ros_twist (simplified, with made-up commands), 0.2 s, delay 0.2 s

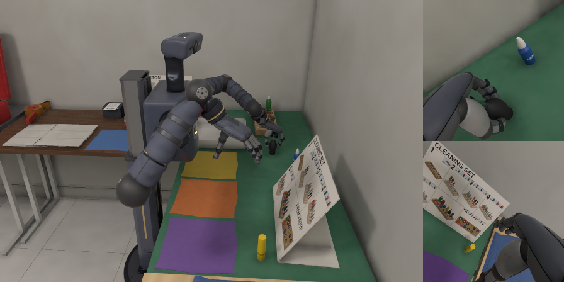R 299 -419 356, 0 0 -100, 100 0 0, 96, tips 15 -12 123, 21 106 124, 4 106 125, -13 107 122, -28 104 102. L 482 253 52, 0 0 -100, -98 -20 0, 33, tips 15 -21 124, 23 -69 126, 6 -69 125, -10 -40 61, -20 -39 55. Base. Camera 299 -1293 842, -7 89 -45, 100 8 -1

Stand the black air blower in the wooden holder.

right_twist: {linear: {x: 0.000, y: 0.000, z: 0.000}, angular: {x: 0.00, y: 0.00, z: 0.00}}
right_gripper: {position: 0.096}
right_thumb: {thumb_x: 0.000, thumb_y: 0.000, thumb_z: 0.000}
right_index: {index_x: 0.000, index_y: 0.000, index_z: 0.000}
right_middle: {middle_x: 0.000, middle_y: 0.000, middle_z: 0.000}
right_ring: {ring_x: 0.000, ring_y: 0.000, ring_z: 0.000}
right_little: {little_x: 0.000, little_y: 0.000, little_z: 0.000}
left_twist: {linear: {x: 0.000, y: -0.001, z: 0.085}, angular: {x: 0.00, y: 0.00, z: 0.00}}
left_gripper: {position: 0.018}
left_thumb: {thumb_x: 0.000, thumb_y: 0.000, thumb_z: 0.000}
left_index: {index_x: 0.000, index_y: 0.000, index_z: 0.000}
left_middle: {middle_x: 0.000, middle_y: 0.000, middle_z: 0.000}
left_ring: {ring_x: 0.000, ring_y: -0.002, ring_z: -0.006}
left_little: {little_x: -0.002, little_y: -0.005, little_z: -0.005}
cmd_vel: {linear: {x: 0.000, y: 0.000}, angular: {z: 0.00}}
